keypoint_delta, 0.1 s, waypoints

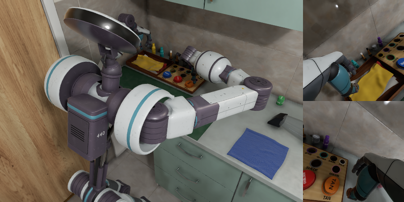R 262 912 1232, 0 100 -1, 82 0 57, 57, tips 21 20 153, 30 97 155, 6 97 154. L -89 838 1553, 0 100 1, -77 0 -64, 31, tips 21 -32 153, 30 -84 155, 6 -84 154. Base. Camera 1004, -3 66 75, 100 5 0

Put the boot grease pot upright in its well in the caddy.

R578495454504500502495500498t500504500i500497500m500498500 L500500500500500500500500500t500500500i500501500m500500500 B500500500
